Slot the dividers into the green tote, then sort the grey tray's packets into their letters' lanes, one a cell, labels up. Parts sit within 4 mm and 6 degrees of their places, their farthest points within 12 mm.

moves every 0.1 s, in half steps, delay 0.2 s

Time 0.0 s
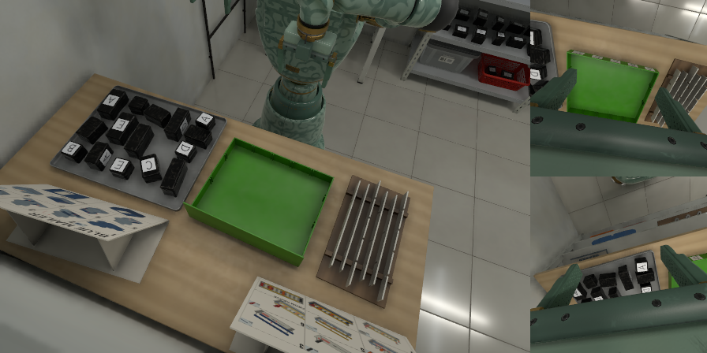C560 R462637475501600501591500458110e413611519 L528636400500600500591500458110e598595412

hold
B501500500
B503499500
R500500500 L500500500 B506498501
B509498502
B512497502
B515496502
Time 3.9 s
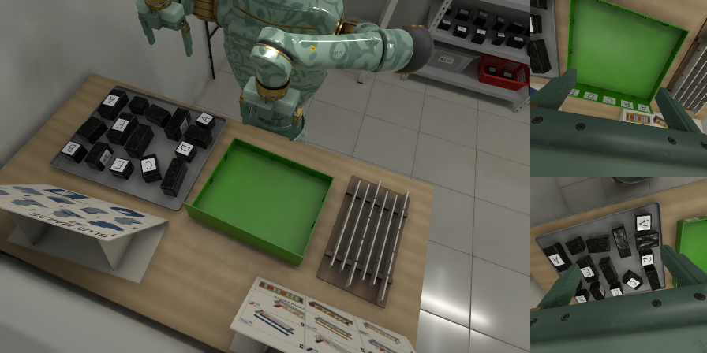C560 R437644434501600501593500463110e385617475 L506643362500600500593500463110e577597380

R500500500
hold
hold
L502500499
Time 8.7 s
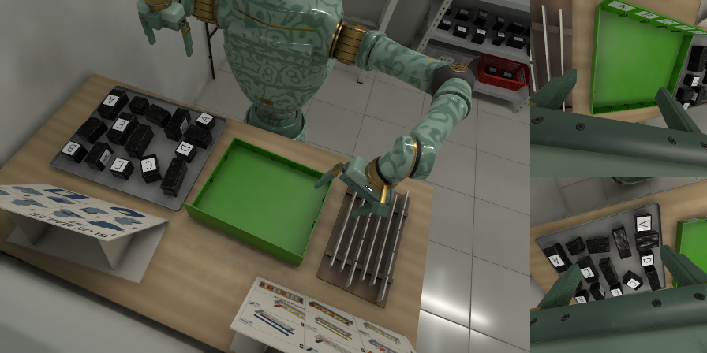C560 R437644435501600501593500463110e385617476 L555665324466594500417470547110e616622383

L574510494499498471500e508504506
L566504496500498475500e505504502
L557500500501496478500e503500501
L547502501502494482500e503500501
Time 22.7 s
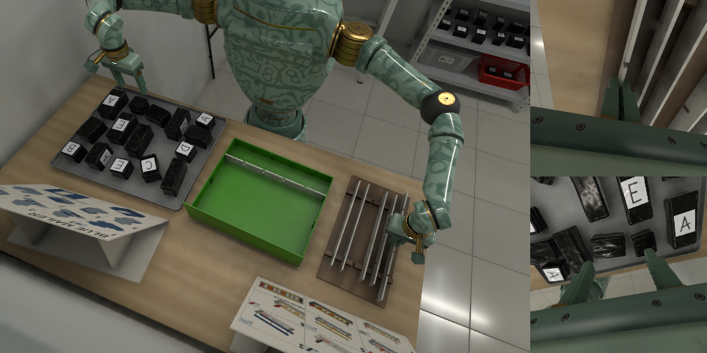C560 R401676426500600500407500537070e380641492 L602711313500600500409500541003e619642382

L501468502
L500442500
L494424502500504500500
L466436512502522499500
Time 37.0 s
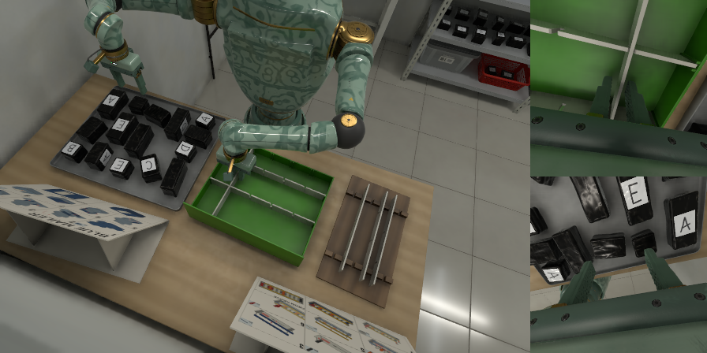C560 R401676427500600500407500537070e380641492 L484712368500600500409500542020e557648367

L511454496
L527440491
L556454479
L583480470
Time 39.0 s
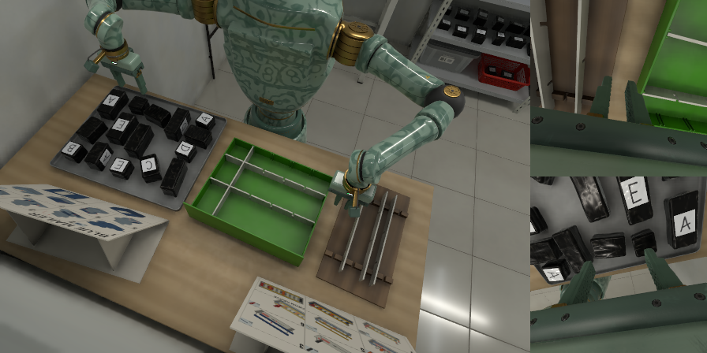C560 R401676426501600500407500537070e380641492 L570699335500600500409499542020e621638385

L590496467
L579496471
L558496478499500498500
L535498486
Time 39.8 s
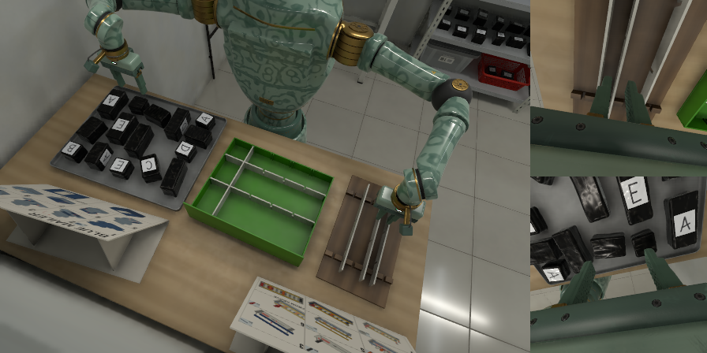C560 R401676426500600500407500537070e380641492 L592698326500600500409500542020e627639390

hold
hold
L496498501
hold
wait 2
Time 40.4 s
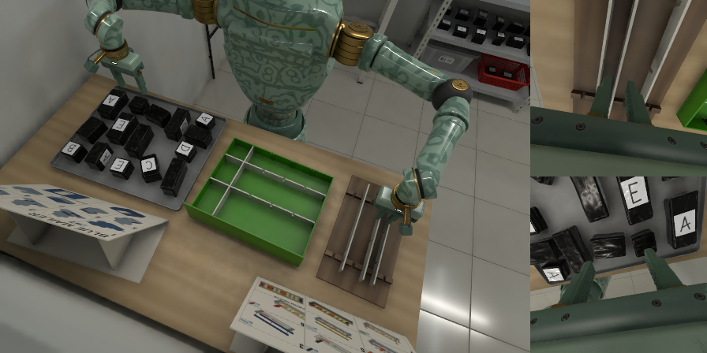C560 R401676426500600500407500537070e380641492 L591698326500600500409500542020e627639390

L501510502
L502526499
L502546499
L502556499
L500550500
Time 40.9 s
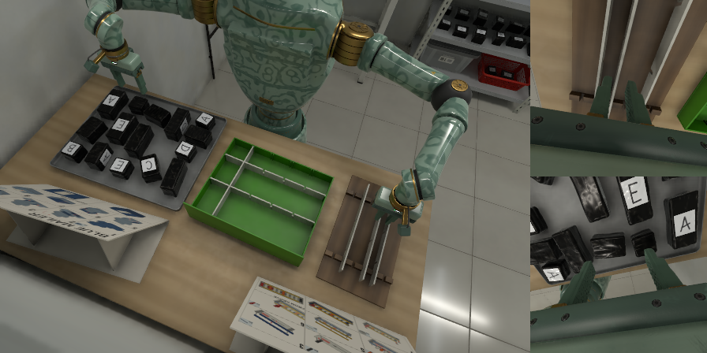C560 R401676427500600500407500537070e380641492 L591701326500600500409500542020e626640389

L501534502500498500480
L501516502
L500502500e501494502
Le501494502
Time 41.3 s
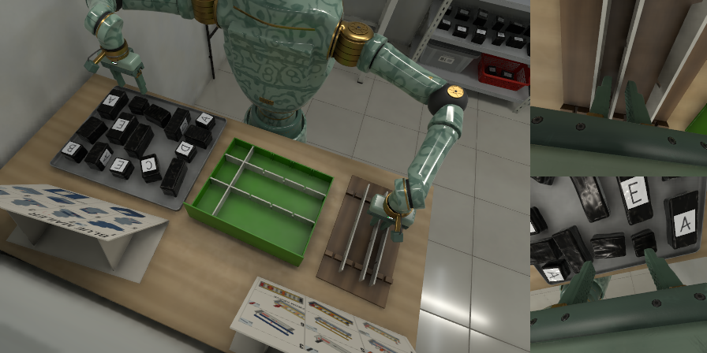C560 R401676426500600500407500537070e380641492 L591711326500600500409500541003e626643389

L500498500
L500488500
L501472502
L501446502
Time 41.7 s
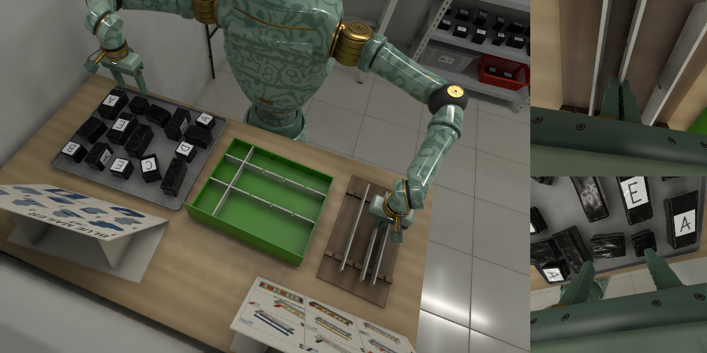C560 R401676426500600500407500537070e380641492 L591710326501600500409500541003e626642388

L494428502
L467436514
L437458526
L417480535
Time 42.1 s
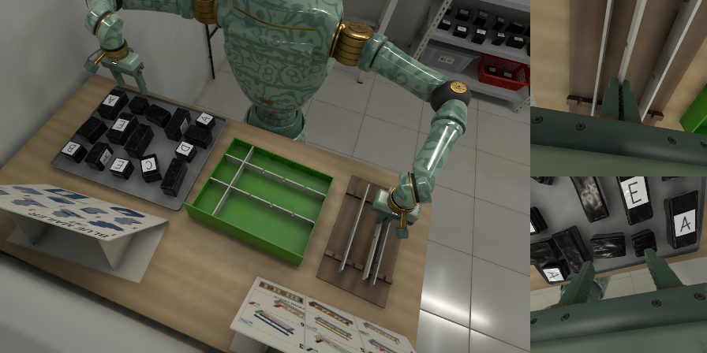C560 R401676426500600500407500537070e380641492 L590699326500600500409500541003e626639389

L405494539
L404502541e473492476
L404502539
L402500540
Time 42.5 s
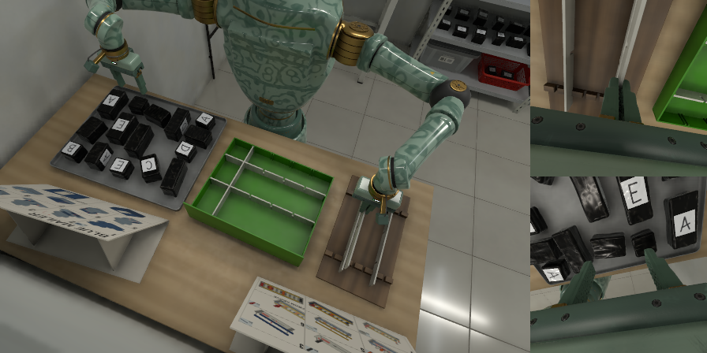C560 R401676426500600500407500537070e380641492 L570696335501600500409501541003e622637385

L402500542499502503500
L402500542
L404500539
L404502539
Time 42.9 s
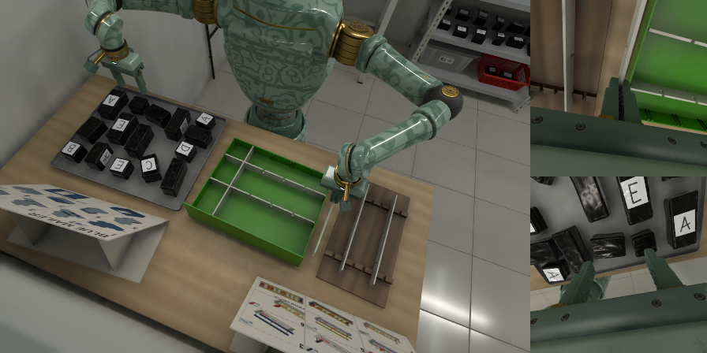C560 R401676426500600500407500537070e380641492 L549696343501600500409501542003e613637378

L404500539
L404500541
L404500541
L404502541
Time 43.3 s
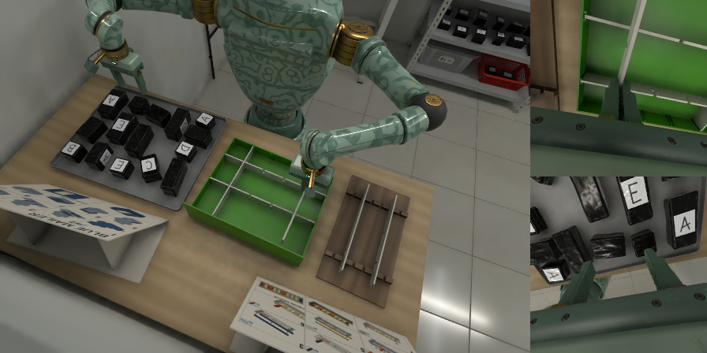C560 R401676426500600500407500537070e380641492 L529696352501600500409501542003e598637371

L405502539
L411504537
L424508532
L448512522
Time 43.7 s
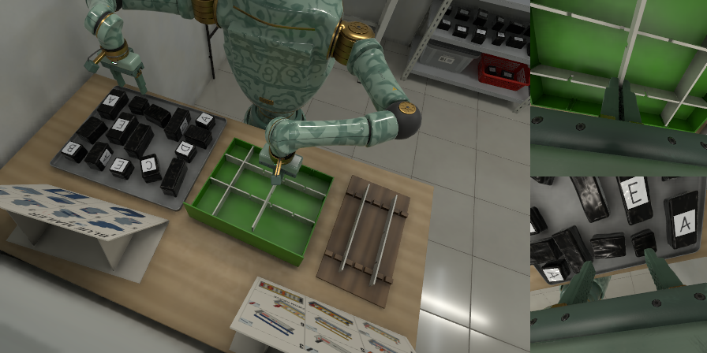C560 R401676426500600500407500537070e380641492 L511697359501600500409501542003e581638366

L472514512
L489510506
hold
hold
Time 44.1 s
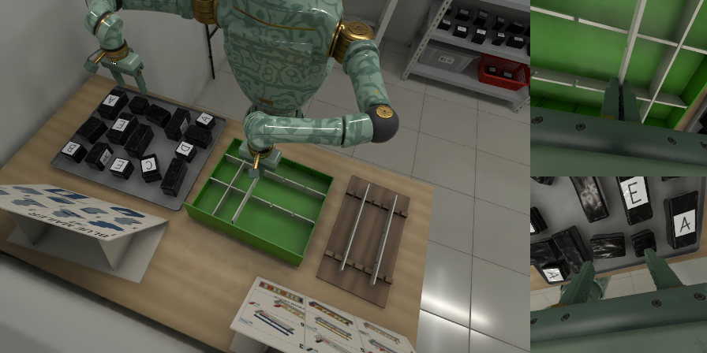C560 R401676426500600500407500537070e380641492 L501700363500600500409500542003e574640366

hold
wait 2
L504498499
hold
hold
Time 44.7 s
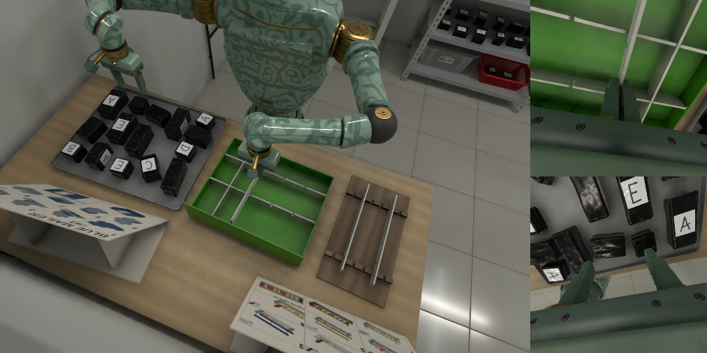C560 R401676426501600500407500537070e380641492 L501700363500600500409500542003e574640366

L501500502
hold
L500500500
L498500494
L496502489
L495506487
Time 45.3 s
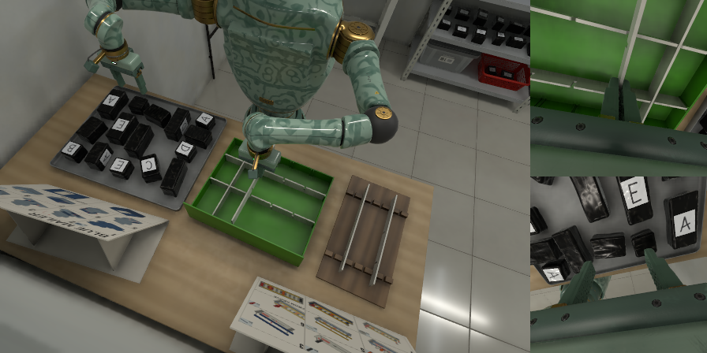C560 R401676426500600500407500537070e380641492 L501700362500600500409500542003e574641366

L496510489
L498514494
L500516500
L501520502
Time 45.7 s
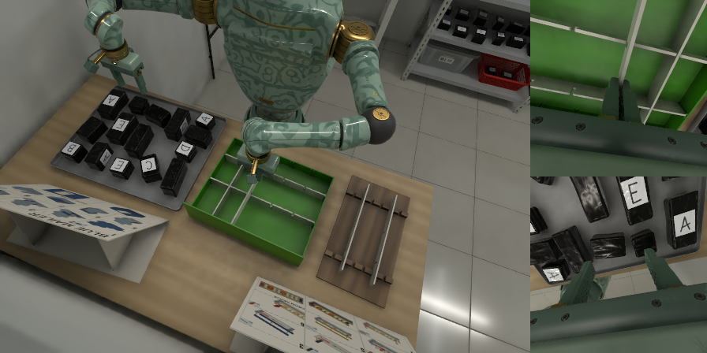C560 R401676426500600500407500537070e380641492 L501702360500600500409500542003e573642365

L501526504500500500500
L503530503
L503534501
L501532502
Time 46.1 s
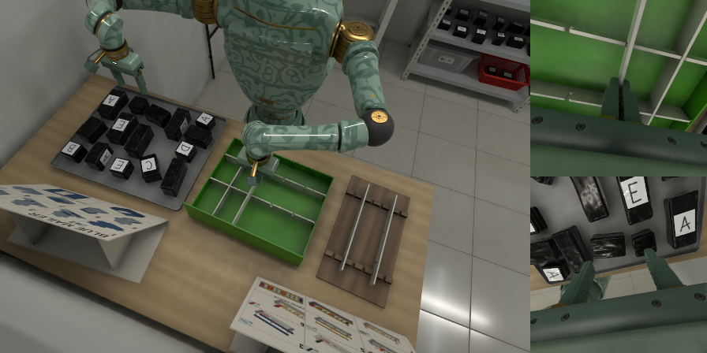C560 R401676427500600500407500537070e380641492 L501707361500600500409500542003e573644365

L501528502
L503524501
L503522501
L503518501
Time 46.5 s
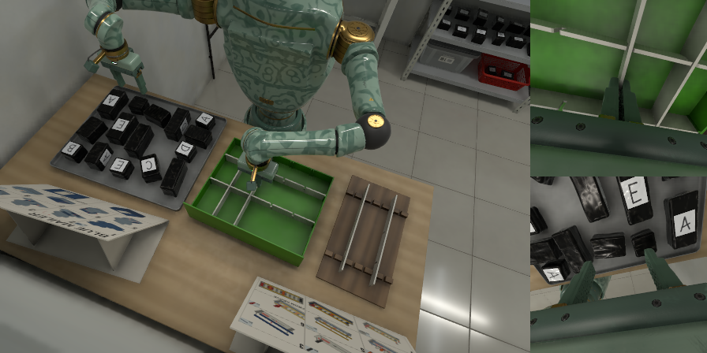C560 R401676427500600500407500537070e380641492 L501712361500600501409500542003e572647366

hold
hold
hold
L503512501500500500517
L503506501
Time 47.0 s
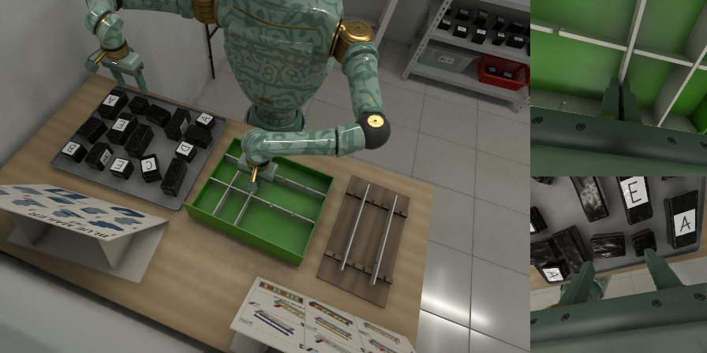C560 R401676427500600500407500537070e380641492 L501712361500600501409500542003e572647366

L503502501
L500490500
L499482503
L500472500
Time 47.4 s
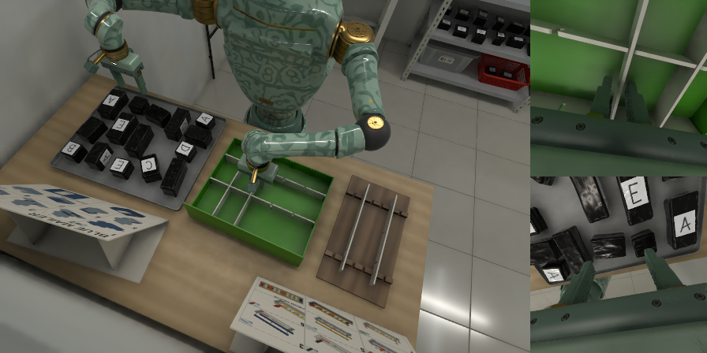C560 R401676426500600500407500537070e380641492 L501712361500600501409500542020e573648366

L511452494
L525440487
L554454471
L578478456
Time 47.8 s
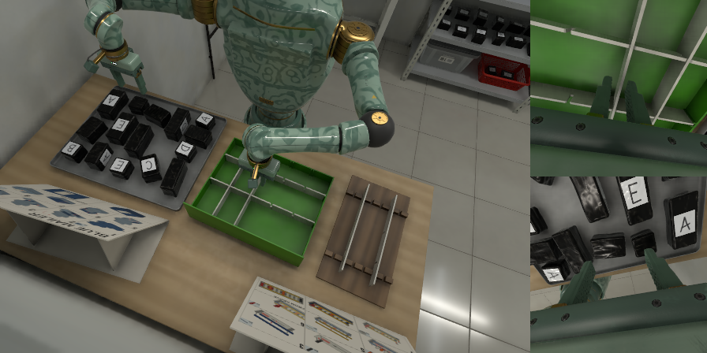C560 R401676427501600500407500537070e380641492 L504702359500600500409500542020e575642366

L592492447
L594494447
L592494447
L591494450
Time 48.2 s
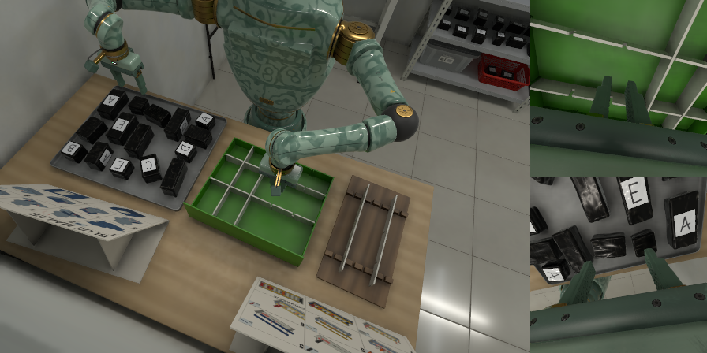C560 R401676426501600500407500537070e380641492 L523700348499600501409499542020e591640368

L593496449
L592494447499500498500
L592494447
L592494447
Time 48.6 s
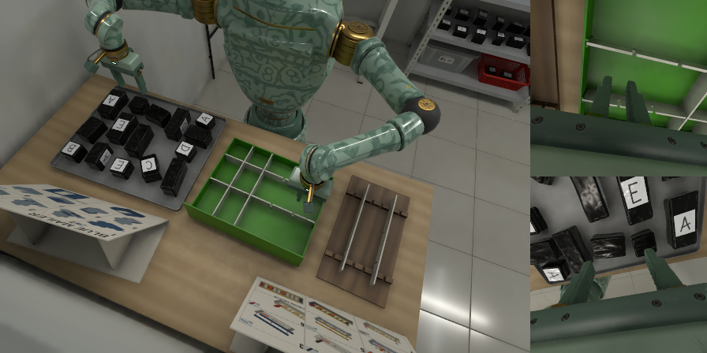C560 R401676426501600500407500537070e380641492 L542699336500600500409500542020e603638373

L592496447
L590494448
L585494452
L575494460
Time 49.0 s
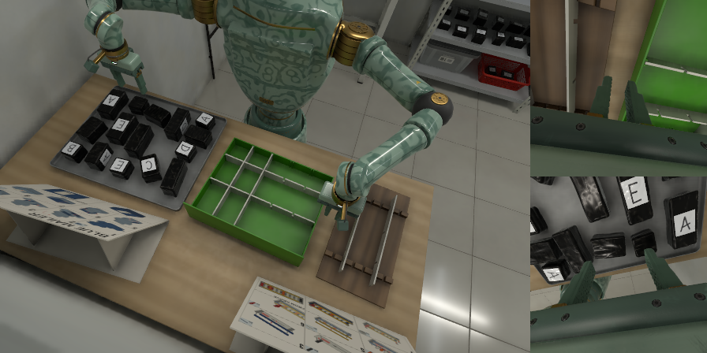C560 R401676426501600500407500537070e380641492 L561698325500600500409500542020e611638377

L555496471
L534498482
L514498491
L506498498
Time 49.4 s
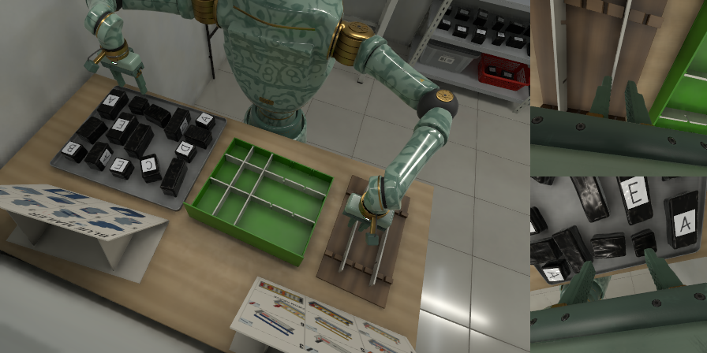C560 R401676426500600500407500537070e380641492 L572698319500600500409500542020e613638379

hold
hold
hold
hold
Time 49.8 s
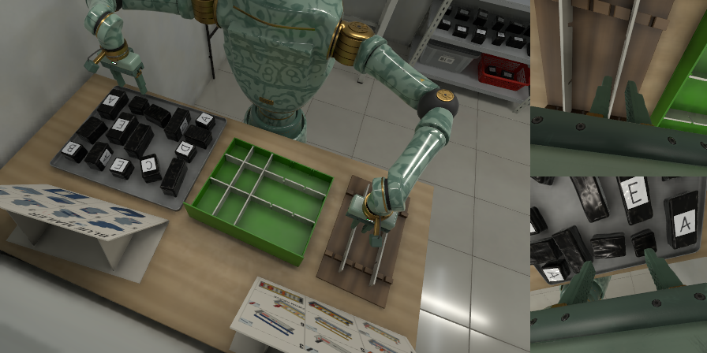C560 R401676426500600500407500537070e380641492 L572698319500600500409500542020e614638379

L498500501
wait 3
L498512501
L497526499
L497546497
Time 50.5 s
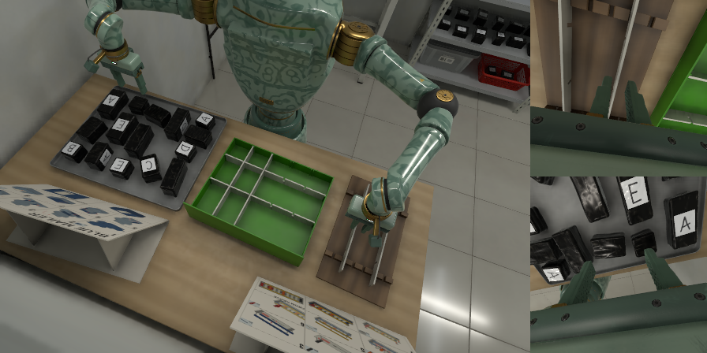C560 R401676426500600500407500537070e380641492 L572698319500600500409500542020e613638378

L499556498e491516492
L500552500
L500536500500500500480
hold
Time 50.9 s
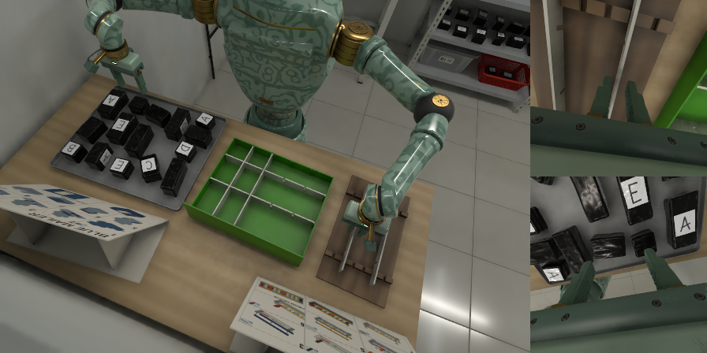C560 R401676426500600500407500537070e380641492 L571709319500600500409500542020e612641377

hold
L501500502
L501498502
L501486502
L500468500
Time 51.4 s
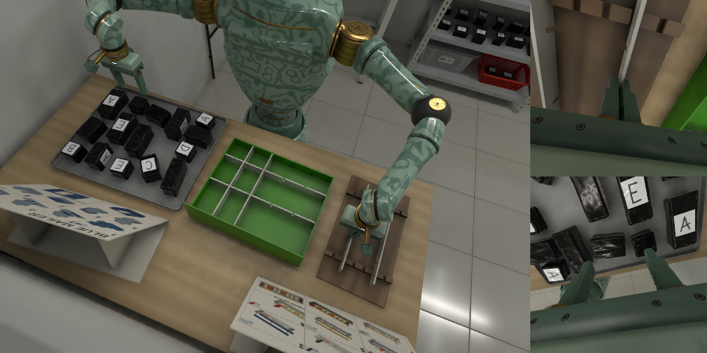C560 R401676426500600500407500537070e380641492 L571711319500600500409500542003e612642377

L500440500
L495422504500508500500
L478436516500536500500
L461464528500566500500
